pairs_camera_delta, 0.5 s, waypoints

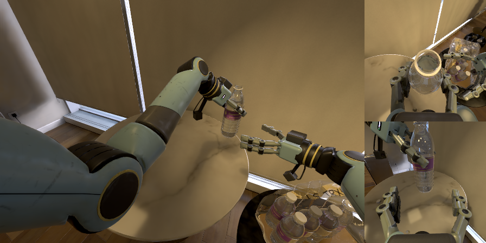R 237 40 498, -59 -29 76, 80 -33 50, 104. L 195 -44 527, 72 37 58, 37 51 -78, 57. Head 25 33. Camera 1351, 0 -84 -55

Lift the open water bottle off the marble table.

R: position x=-38 y=-21 z=+40 rotation rx=+0.2 ry=+0.3 rz=+0.3 grip=-16 | L: position x=+0 y=-1 z=-1 grip=-2 | head pan=+0.1 tilt=+0.1
